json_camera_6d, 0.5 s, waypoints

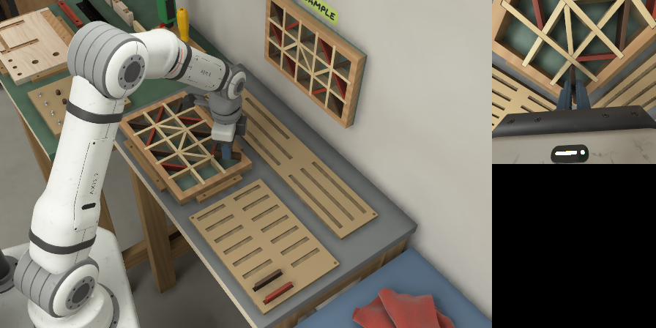R -45 -29 1370, -1 66 75, 17 -74 65, 7. Camera 1049, 0 -66 -75
{"arm": {"position": [-0.045, -0.029, 1.370], "rotation": [-0.985, -0.132, 0.110, 0.172, -0.737, 0.654], "gripper": 0.007}}

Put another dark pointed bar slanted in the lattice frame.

{"arm": {"position": [-0.044, -0.013, 1.386], "rotation": [-0.985, -0.132, 0.110, 0.172, -0.737, 0.654], "gripper": 0.000}}
